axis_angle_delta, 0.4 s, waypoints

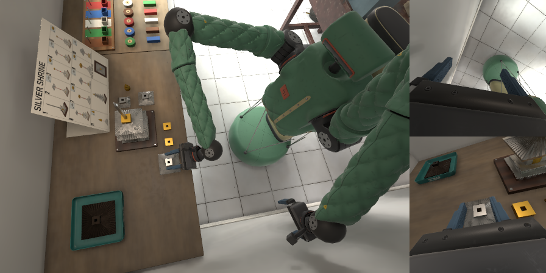R 800 64 52, 86 -20 -47, -22 -97 0, 54. L 439 456 130, 0 0 -100, 0 -100 0, 110. Base. Camera 772 230 880, -19 -25 -95, -92 38 9

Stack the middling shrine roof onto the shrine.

right position: 0.0 -0.2 -1.5; rotation: -0.85 -0.53 -0.04 0.2
left position: 0.0 0.0 0.0; rotation: 0.94 0.33 -0.04 0.1
base: 0.0 0.0 0.0
